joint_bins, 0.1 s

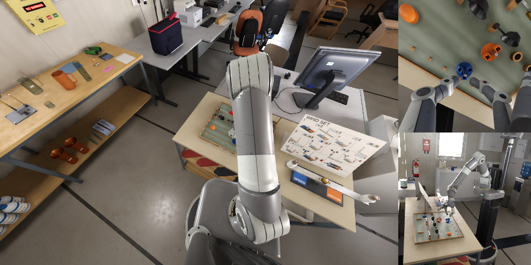R joints -30 44 -29 115 27 34 38, 544 32 113, 2 -5 -100, 33 -94 5, 22, tips 0 -24 176, 30 124 157, 0 21 178, -30 125 157. Torso joints 870. Base. Camera 7 174 925, 52 14 -85, 25 -97 0

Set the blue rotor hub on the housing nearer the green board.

130 130 130 127 130 125 127 37 128 128 128 128 128 128 128 128 128 128 128 128 128 128 128 128
